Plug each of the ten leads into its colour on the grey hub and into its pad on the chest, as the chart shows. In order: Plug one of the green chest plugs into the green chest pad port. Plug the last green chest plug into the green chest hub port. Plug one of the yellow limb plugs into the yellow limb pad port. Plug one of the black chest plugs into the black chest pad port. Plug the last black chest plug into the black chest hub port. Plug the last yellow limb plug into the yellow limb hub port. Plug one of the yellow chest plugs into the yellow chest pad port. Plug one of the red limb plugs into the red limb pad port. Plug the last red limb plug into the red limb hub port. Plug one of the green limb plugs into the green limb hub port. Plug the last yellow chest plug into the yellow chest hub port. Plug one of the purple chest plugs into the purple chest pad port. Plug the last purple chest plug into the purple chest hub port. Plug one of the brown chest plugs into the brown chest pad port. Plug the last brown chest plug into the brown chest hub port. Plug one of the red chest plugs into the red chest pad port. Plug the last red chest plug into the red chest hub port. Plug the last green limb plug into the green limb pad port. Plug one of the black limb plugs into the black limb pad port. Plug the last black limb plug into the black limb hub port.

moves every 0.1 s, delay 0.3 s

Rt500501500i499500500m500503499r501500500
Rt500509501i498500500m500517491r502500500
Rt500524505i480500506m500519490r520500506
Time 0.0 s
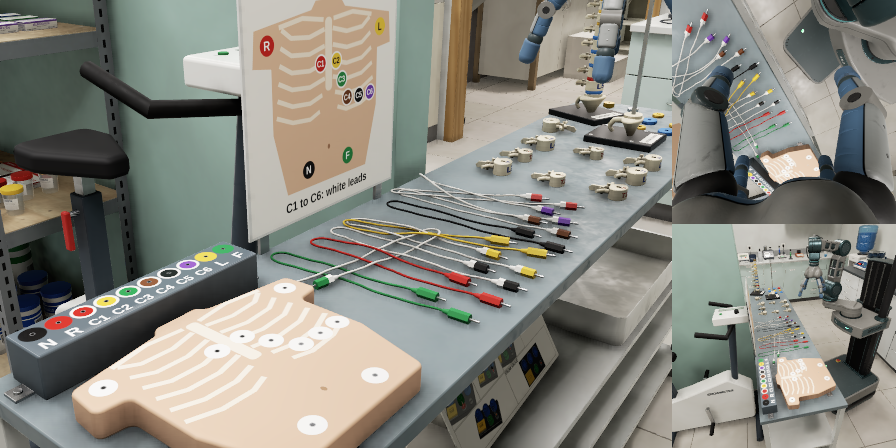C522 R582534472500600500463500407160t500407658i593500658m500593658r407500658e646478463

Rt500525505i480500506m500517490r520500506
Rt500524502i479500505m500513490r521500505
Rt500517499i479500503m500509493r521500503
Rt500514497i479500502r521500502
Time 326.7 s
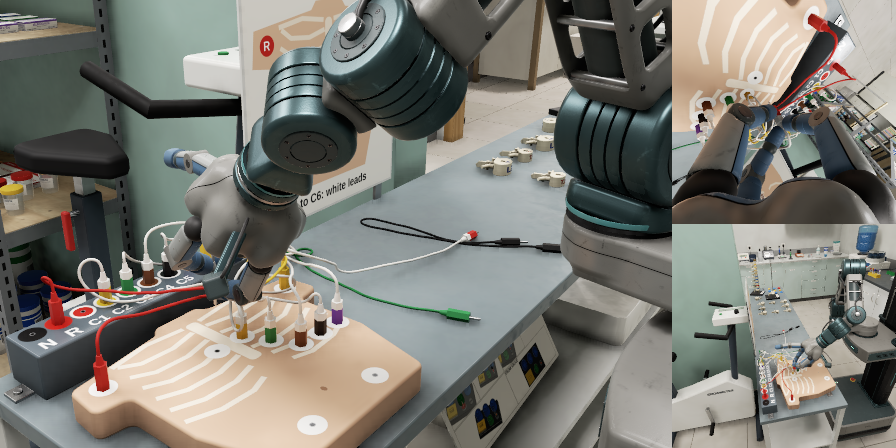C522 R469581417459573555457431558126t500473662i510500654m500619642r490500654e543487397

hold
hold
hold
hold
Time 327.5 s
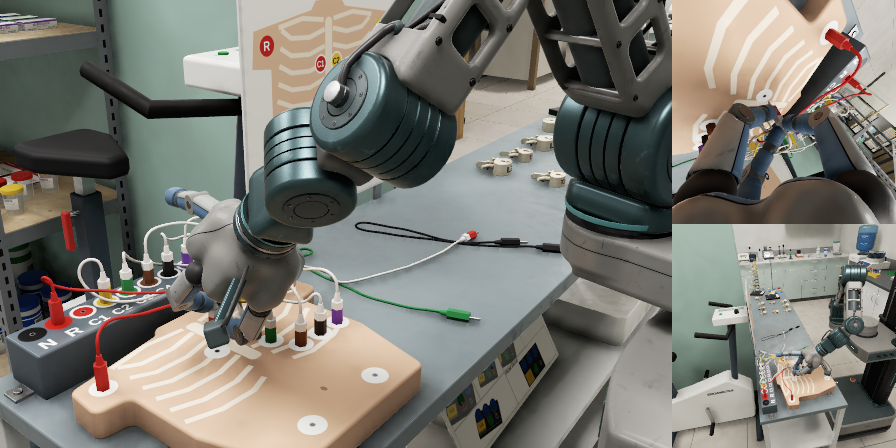C522 R469589417459574554456432559126t500473662i510500654m500619642r490500654e539490395

R500507500
R501506500499500500500
R500504500
R500503500
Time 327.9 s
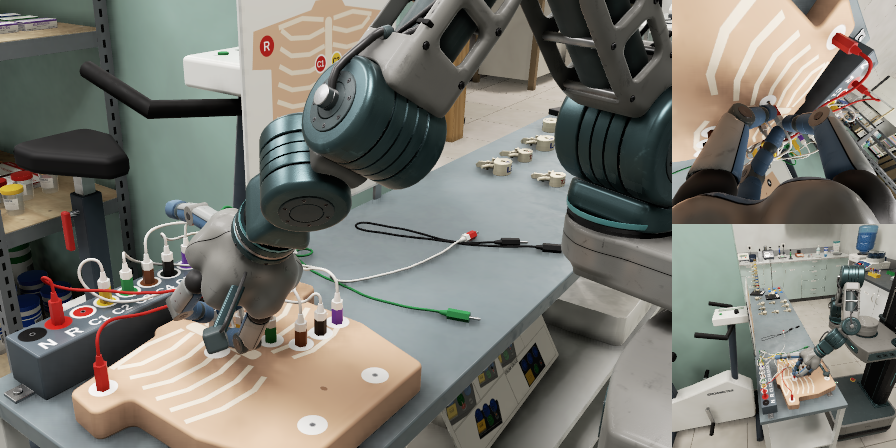C522 R469592418460575552455434561126t500473662i510500654m500619642r490500654e538491395

hold
hold
R500503501496500496500
R500503502491500493500
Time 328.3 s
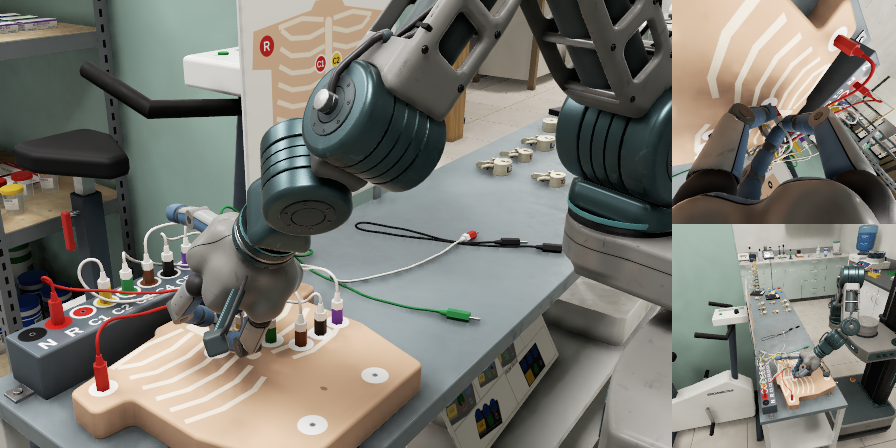C522 R469592417460576552456435561126t500474662i510500654m500619642r490500654e538491395

R499503503485500489500
R498501502482499487500
R499501502482499487500
R499501502485499489500
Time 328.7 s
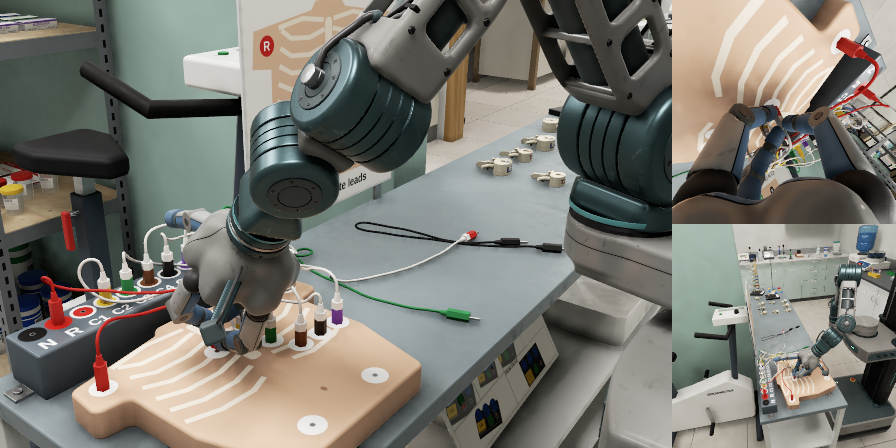C522 R469593418467584542451446568125t500475662i510500654m500619642r490500654e539489401

R499505502490499493500
R499509502495500497500
R500513501
R501515501
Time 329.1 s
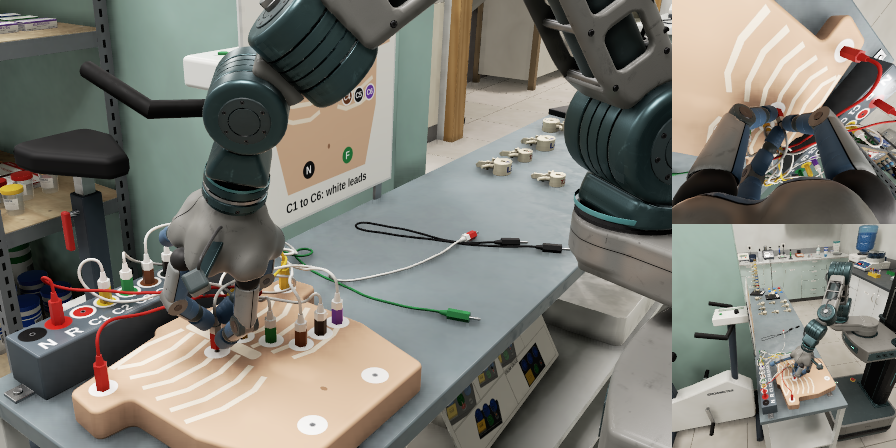C522 R469594418480595524443469576125t500475662i510500654m500619642r490500654e538488410

R501514500
R501509500
R502504499i494500497r506500497
R502499499
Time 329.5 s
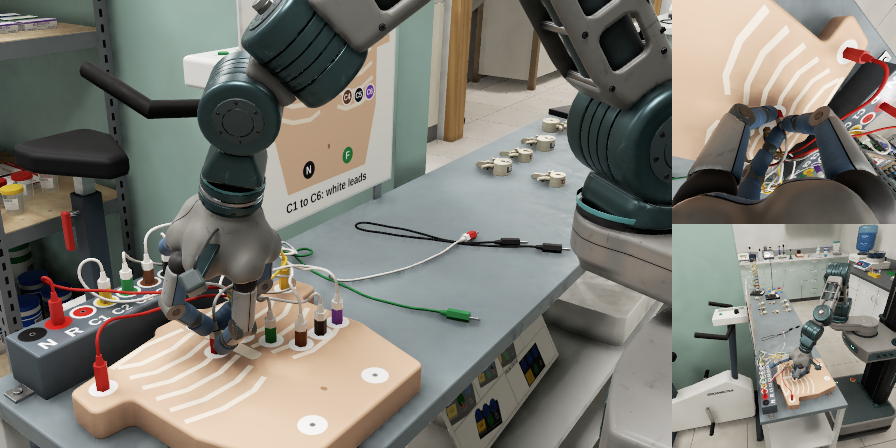C522 R469595418480595523444470577124t500475662i509500653m500619642r490500653e537489410

hold
R501499500i493500496
hold
hold
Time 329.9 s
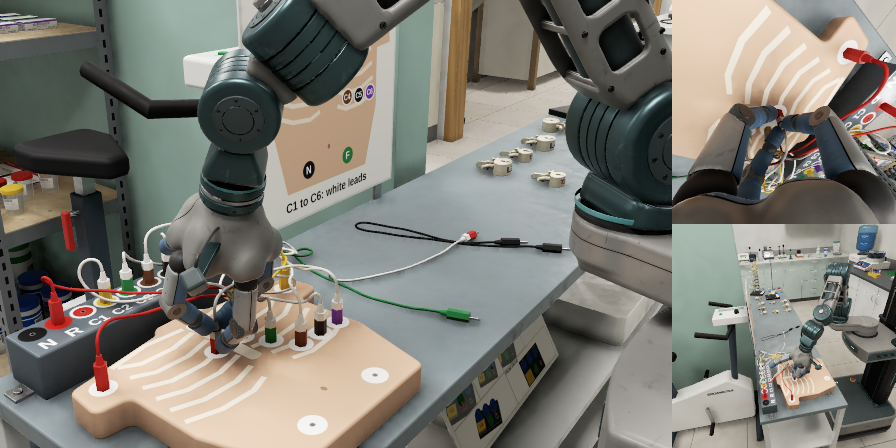C522 R469595418481596523443470577124t500475662i510500654m500619642r490500654e538489410

Rt500494498i506500500r494500500
Rt500491498
Rt500491497i506500500r494500500
Rt500491497i507500500r493500500
Rt500489498i504500502r496500502
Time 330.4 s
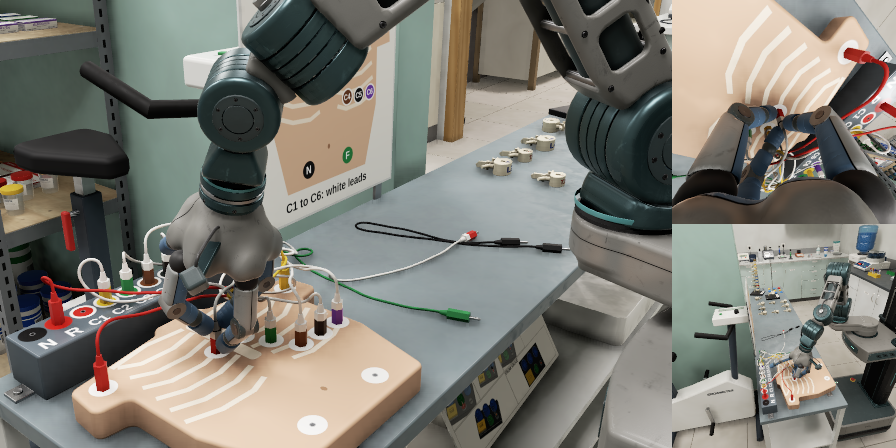C522 R469595418481596523443471577129t500471660i514500654m500619642r487500653e538489410

Rt500487499i501500503r499500503
Ri498500502r502500502
Ri499500502r501500502
hold
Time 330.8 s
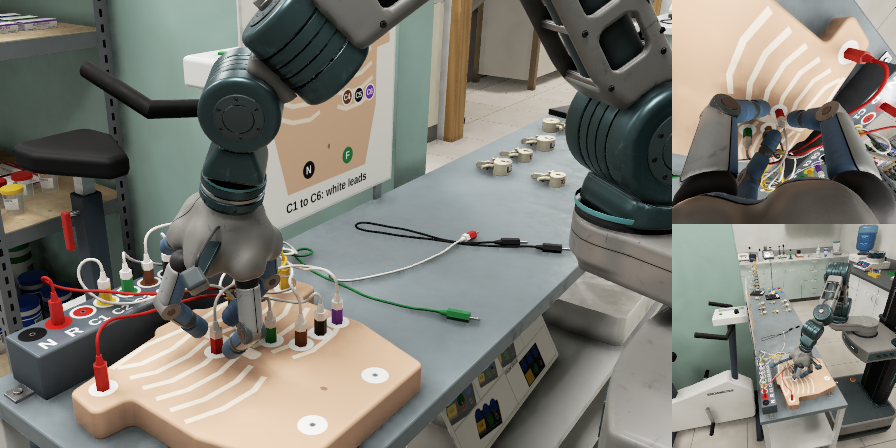C522 R469595418481596523443471577142t500458658i519500655m500619642r482500655e538489410

hold
R500487500r499500501
R500473500
R500462500
R501458502500499499500
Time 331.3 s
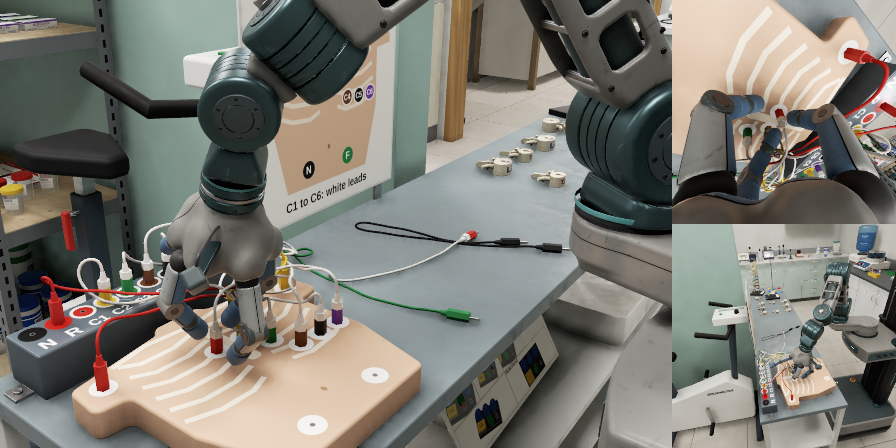C522 R469594418481596523443471577147t500452657i518500657m500619642r483500657e539488410

R507460509500496499500
R516466517499491499500
R526479529499485498500
R533492537499480498500
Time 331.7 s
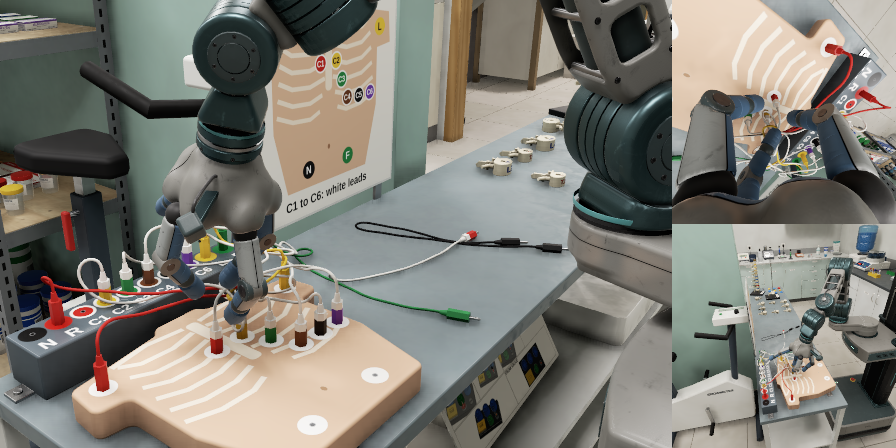C522 R470578418481596522442471576147t500452657i518500657m500619642r482500657e547483412

R537499541498478498500
R537500541498478497500
R537500541498479497500
R536500541499479497500
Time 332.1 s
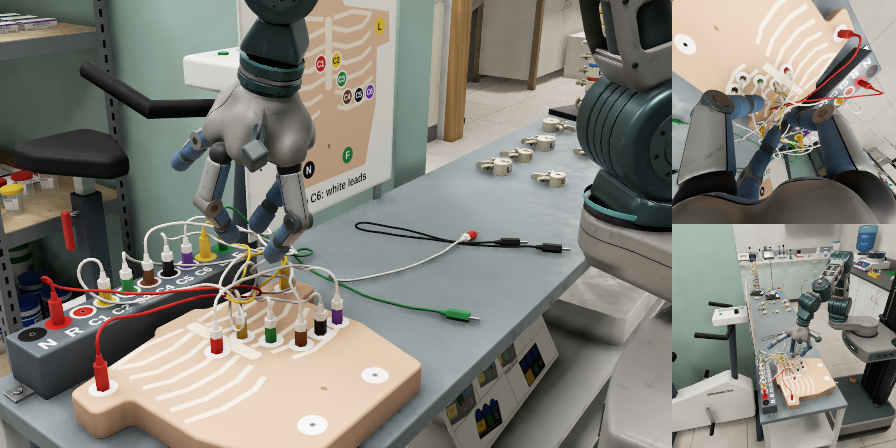C522 R481571431478596516425473560147t500452657i518500657m500619642r482500657e563479422

R537500542499478497500
R537500542499478497500e523502518
R536500541499478497500
R537500541500478497500
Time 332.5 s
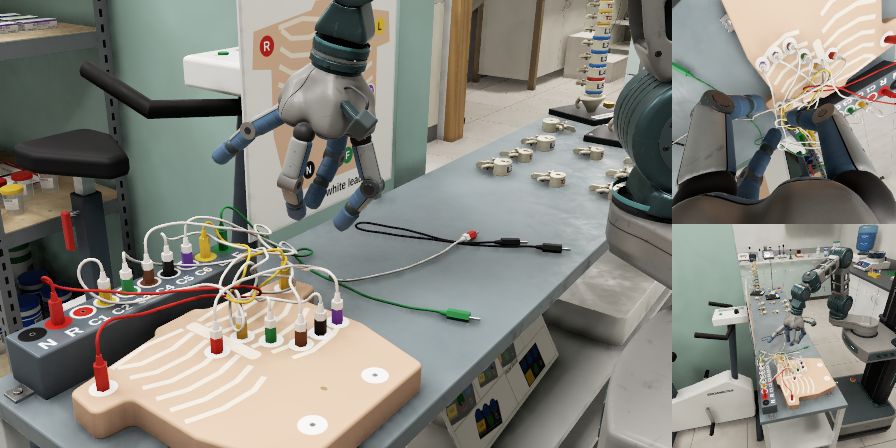C522 R496571449479597507409477534147t500452657i518500657m500619642r482500657e576478429

R536501541500478497500
R536500541500478497500
R536500541501478497500
R536500540501478497500
